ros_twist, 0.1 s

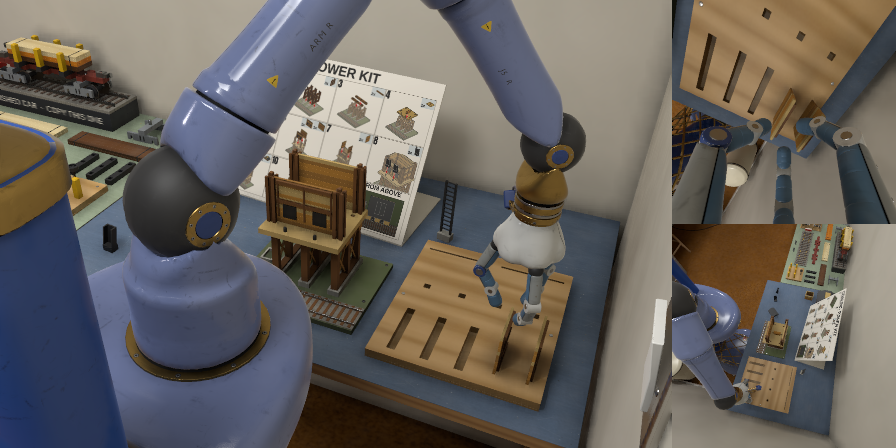R 368 -303 107, 0 2 -100, -2 -100 -2, 34, tips 0 -25 147, 21 12 147, -22 13 146. Base. Camera -407 -372 733, 76 33 -56, 41 -91 1

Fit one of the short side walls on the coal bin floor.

twist: {linear: {x: -0.002, y: -0.027, z: -0.001}, angular: {x: 0.00, y: 0.00, z: -0.76}}
gripper: {position: 0.034}
thumb: {thumb_x: 0.000, thumb_y: 0.000, thumb_z: 0.000}
index: {index_x: 0.000, index_y: 0.000, index_z: 0.000}
middle: {middle_x: 0.000, middle_y: 0.000, middle_z: 0.000}
cmd_vel: {linear: {x: 0.000, y: 0.000}, angular: {z: 0.00}}
